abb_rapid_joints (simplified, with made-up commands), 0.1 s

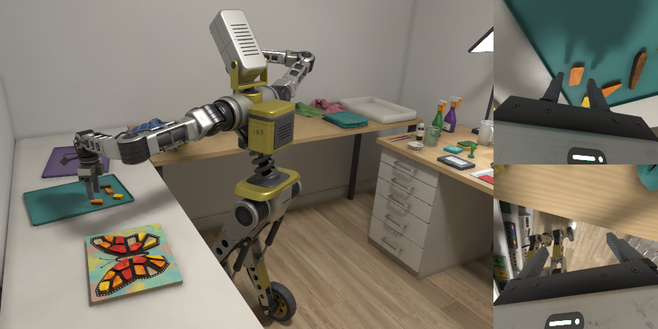R joints -8 110 27 121 -64 95 -142, 320 -338 257, 0 0 -100, 0 -100 0, 110. L joints 41 83 -49 93 85 -83 42, 377 494 50, 0 0 -100, 56 -83 0, 45. Torso joints 392. Base. Camera -871 1253 750, 54 -74 -39, -80 -60 1
T_ROB_R: MoveAbsJ [-7.9,110.1,26.6,120.5,-63.6,94.6,-142.2], v10, fine, tool0;
T_ROB_R: g_MoveTo 110.0;
T_ROB_L: MoveAbsJ [41.5,83.3,-49.3,93.2,84.7,-82.8,42.4], v10, fine, tool0;
T_ROB_L: g_MoveTo 44.5;
Set_torso [392.5];
Set_base [0.0,0.0,0.0];

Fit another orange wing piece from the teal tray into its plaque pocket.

T_ROB_R: MoveAbsJ [-7.9,110.2,26.6,120.5,-63.6,94.6,-142.2], v10, fine, tool0;
T_ROB_L: MoveAbsJ [40.9,83.0,-49.7,92.8,84.4,-82.0,42.4], v30, fine, tool0;
T_ROB_L: g_MoveTo 39.5;
Set_base [0.1,0.0,0.0];
